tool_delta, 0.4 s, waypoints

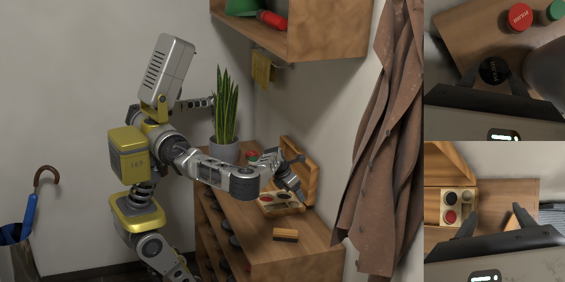R 298 893 1494, 44 86 24, 47 0 -88, 77. L 72 982 2209, 35 93 -13, -36 0 -93, 62. Base. Camera 1054, 0 41 91, 100 1 0

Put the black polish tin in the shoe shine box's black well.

R500500500 L422569443490500521488 B500500500
